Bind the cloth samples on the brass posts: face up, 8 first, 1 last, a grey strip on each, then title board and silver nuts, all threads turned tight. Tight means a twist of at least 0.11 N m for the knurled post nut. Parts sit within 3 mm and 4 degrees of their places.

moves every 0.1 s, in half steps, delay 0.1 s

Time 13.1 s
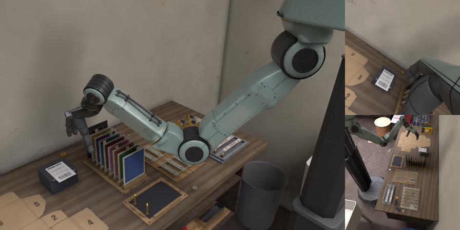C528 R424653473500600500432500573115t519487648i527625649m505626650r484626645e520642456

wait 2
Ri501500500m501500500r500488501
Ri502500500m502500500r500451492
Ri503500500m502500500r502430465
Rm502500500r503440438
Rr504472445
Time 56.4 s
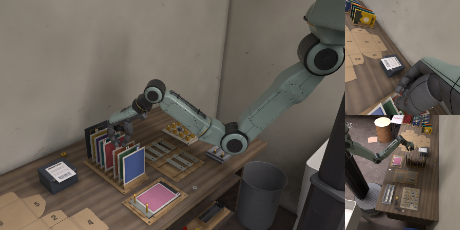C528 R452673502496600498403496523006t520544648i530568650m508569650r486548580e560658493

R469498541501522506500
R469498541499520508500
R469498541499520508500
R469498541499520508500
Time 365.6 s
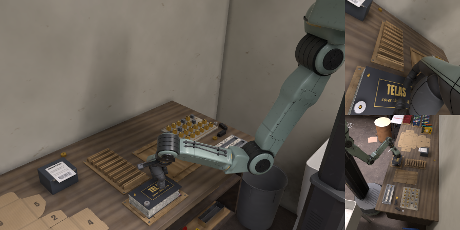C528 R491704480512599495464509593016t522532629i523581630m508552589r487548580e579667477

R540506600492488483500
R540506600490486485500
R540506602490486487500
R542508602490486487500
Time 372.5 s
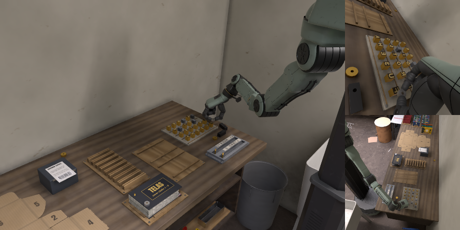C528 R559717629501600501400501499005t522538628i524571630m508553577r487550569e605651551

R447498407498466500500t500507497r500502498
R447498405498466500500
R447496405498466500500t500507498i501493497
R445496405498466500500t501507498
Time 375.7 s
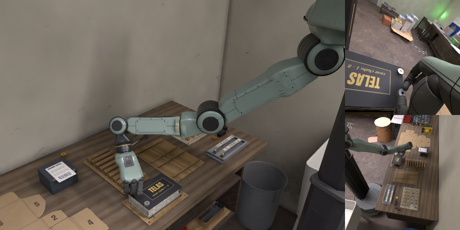C528 R469711473501600500538500407005t522539628i524571630m508554576r487552567e537637493

Rt501506498
Rt501503499i501496498
Rm500500501r500499501
R500502500m500500502r500499502
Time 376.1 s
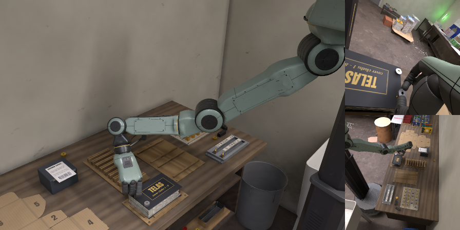C528 R469711472500600500538500408005t523538629i524571630m508554576r487552567e535635493

R500506502t500503499
R500508504m500500502
R500508504
R498506502
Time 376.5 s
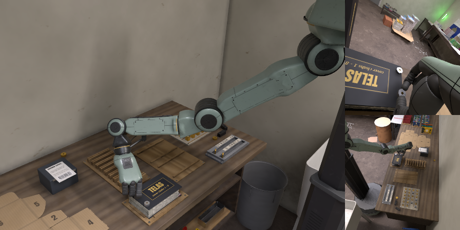C528 R469713473500600500538500408005t523538629i524571630m508554578r487551569e535634493

R498504500
R500504500500508500500
R500504500500526500500t500504499r500500501
R500502502500540500500t500505498i500496498m500500499
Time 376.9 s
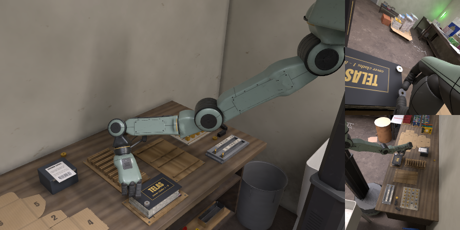C528 R468713473500600500534500406006t522538629i525571630m508554579r487551569e535634493

R502502502500550500500t501506498i501495498r500500499
R502504504500558500500t501507498i501494498m500500498
R502504504500562500500i501493497
R502504502500562500500t501507498
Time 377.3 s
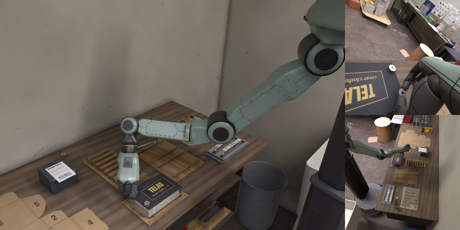C528 R468713473500600500495500400005t522538628i524571630m508554577r487551568e547648494

R502504502500560500500r499501499
R502504504500560500500m500500499
R502504504500562502500
R502502502500562502500
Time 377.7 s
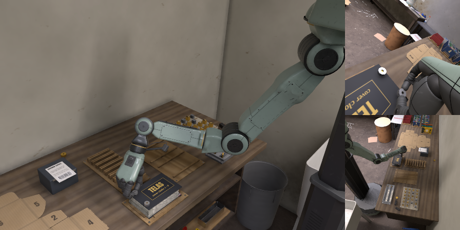C528 R468713474500600500451501413005t522538629i524571630m508554576r486552568e561658493

R504502502500562500500
R504504502500562500500
R504504502500562502500
R504502502500562502500
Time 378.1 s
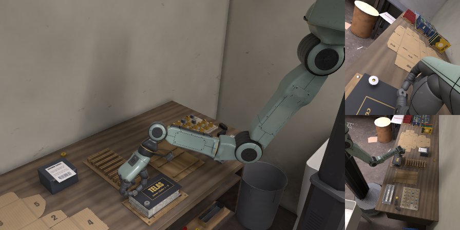C528 R468713475500600500417500444005t522538629i524571630m508554576r486552567e574665490

R504500500500560500500
R504500500502560500500
R504500500502560500500
R504500500500562502500
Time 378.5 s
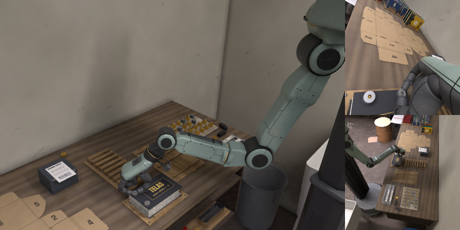C528 R469714475500600500401500487005t522539629i524571630m508554576r486552567e582669486

R504500500500562502500
R504500498502560500500
R502500498502560498500
R502500498500562500500
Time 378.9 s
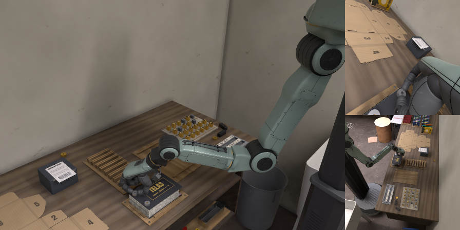C528 R470714475500600500404500527005t522539629i524571630m508554576r486552567e584670482

R502500498500562500500
R502500498502560500500
R502500496502560498500
R502500496500560498500
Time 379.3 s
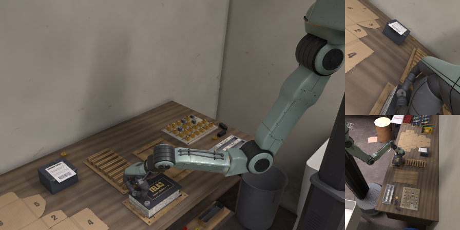C528 R470714475499600500430500571005t522538629i524571630m508554576r486552567e579667478

R500500496500562498500
R500498496500562498500
R500498496500560498500
R500500498500560498500
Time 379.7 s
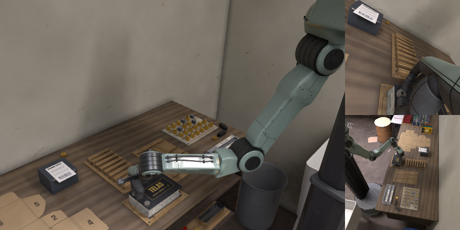C528 R471714474499600500469500595005t522538629i524571630m508554576r486552567e568662472

R500500496500562500500
R500498496500562498500
R498498496500560498500
R498498498500560498500
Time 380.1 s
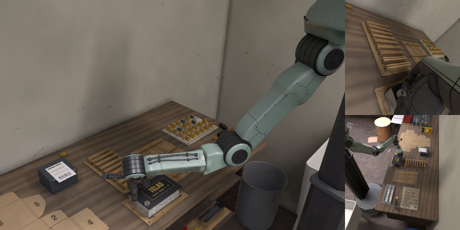C528 R471714474499600500515500599005t522538629i524571630m508554576r486552567e555652468

R500498498498542498500
R500498500498518498500
R500498500
Rt502504498i501495497
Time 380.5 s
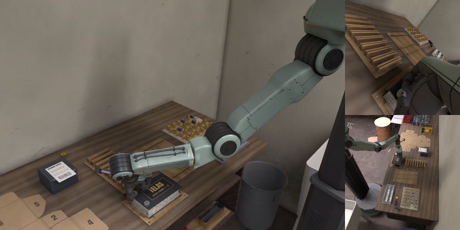C528 R471714473500600500538500592005t522538629i524571630m508554576r486552567e545643466

Ri501496498
R500500500500498500500t500502499i500498499
Rt499500500i500500501
R500498500500496500500i500501500
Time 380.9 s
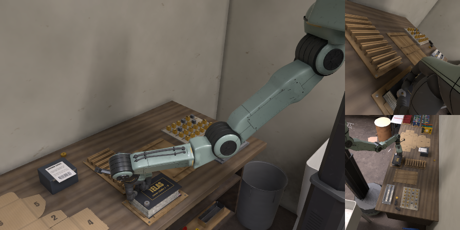C528 R471714473500600500538500593005t522538629i524571630m508554576r486552567e545643466

R500498500500494500500t500499500
Ri500501499
R500498500500496500500t501498500i500502500
R500496502500476500500t500494500i499507500m500499502r500499502
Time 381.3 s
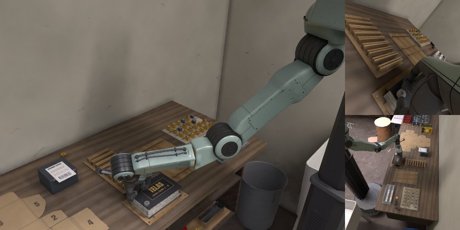C528 R471713473500600500535500594008t522537629i524573631m508554576r486552567e546644466

R500498502500452500500i499507500m500499507r500498506
R504502502500436500500t500498500m500500508
R502500502500428500500m500500507r501499507
R500500504500426500500m499500507r501499506
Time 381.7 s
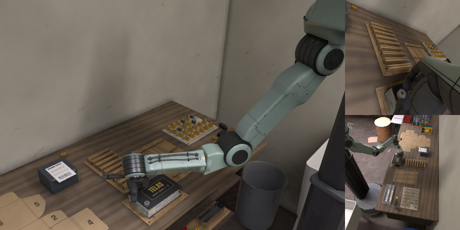C528 R471713474501600500497500600015t522532629i523580631m508553583r486550573e556653468

R498500504500426502500r501499505
R500502502500426502500m500500504r500499503
R500502502500424502500m500500502
R498500502500426502500
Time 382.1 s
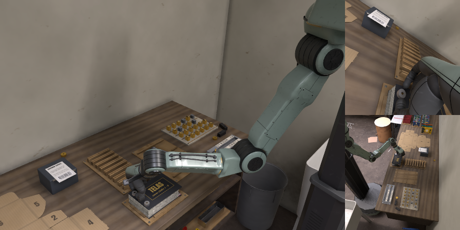C528 R470713474501600500444501583015t522533629i523580631m508552589r487549579e571663474

R498500502500430502500r500500501
R498502502500432502500
R498502502498434500500
R498500500498436500500
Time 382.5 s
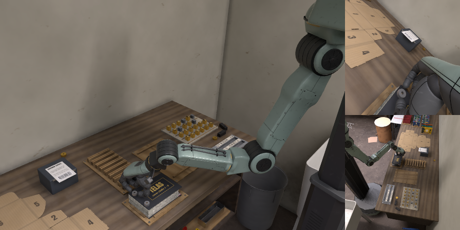C528 R470713474500600501409500542015t522533629i523580631m508552590r487549580e582669480

R498500500498438502500
R498500500498440502500
R498502500498440500500
R496502500498440500500
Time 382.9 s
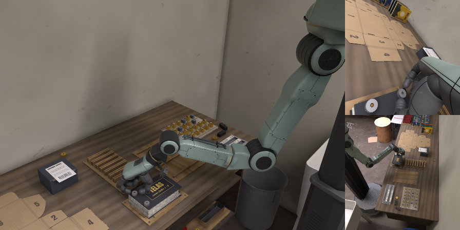C528 R470713474500600501400500502015t522533629i523580631m508552590r487549580e585670484

R496502500498440500500
R498500500498438500500
R500500498500436498500
R498500498500434498500
